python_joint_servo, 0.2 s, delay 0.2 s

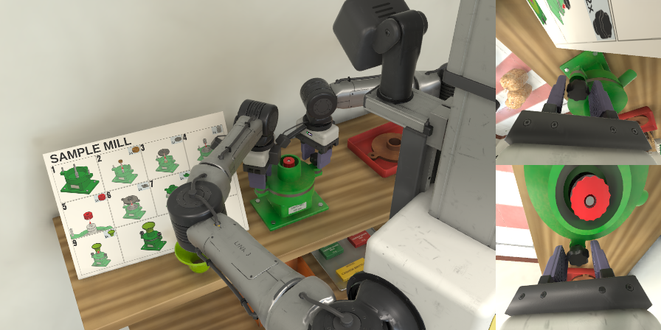R joints 80 51 -83 107 84 -91 -33, 505 -256 134, 0 0 -100, 100 -3 0, 40. L joints 84 -3 -88 67 84 -90 97, 554 -110 133, 0 0 -100, 47 -88 0, 40. Torso joints 340. Base. Camera -194 603 1026, 57 -52 -64, -70 -72 -5
right.servo_j([1.389, 0.894, -1.446, 1.871, 1.462, -1.586, -0.572])
right.gripper.move(0.040)
left.servo_j([1.468, -0.051, -1.535, 1.161, 1.460, -1.567, 1.700])
left.gripper.move(0.040)
torso.move(0.340)
base.move(0.000, 0.000, 0.000)

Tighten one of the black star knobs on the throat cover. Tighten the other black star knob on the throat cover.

right.servo_j([1.389, 0.894, -1.445, 1.871, 1.461, -1.587, -0.558])
right.gripper.move(0.000)
left.servo_j([1.468, -0.051, -1.535, 1.161, 1.460, -1.567, 1.689])
left.gripper.move(0.000)
